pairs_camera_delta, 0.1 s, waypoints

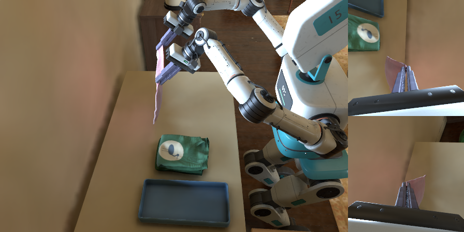R -66 -313 1289, -61 55 57, 79 39 48, 3. L -55 -142 1118, -64 48 60, -77 -34 -54, 8. Base. Camera 1790, -5 -70 -72

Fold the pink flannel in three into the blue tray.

R: position x=+6 y=+0 z=-23 rotation rx=+2.5 ry=-8.8 rz=-8.4 grip=-2 | L: position x=+54 y=-11 z=-25 rotation rx=-0.5 ry=-6.9 rz=-9.1 grip=-2 | base forward=+0 left=+0 turn_left=+0.0
